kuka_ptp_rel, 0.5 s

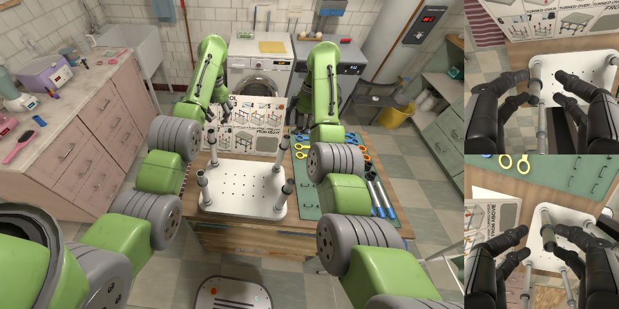R joints -3 52 27 37 75 -161 -123, 670 -157 295, -4 5 -100, -95 -32 2, 34, tips 19 -25 147, 18 25 147, -18 25 146, -18 -25 147. L joints -5 51 42 14 52 -137 142, 681 148 295, 0 0 -100, -8 -100 0, 35, tips 18 25 147, 18 -26 147, -18 -26 147, -18 25 147. Torso joints 806. Base. Head 8 52. Camera 112 9 806, 61 8 -79, 14 -99 0

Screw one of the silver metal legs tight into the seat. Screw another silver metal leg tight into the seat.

R: PTP_REL {A1 -1.65, A2 4.15, A3 -8.25, A4 4.40, A5 -5.59, A6 2.92, A7 -8.06}
R: GRIP(34.2)
L: PTP_REL {A1 -0.13, A2 0.48, A3 -0.69, A4 0.01, A5 -0.41, A6 0.14, A7 -0.14}
L: GRIP(34.7)
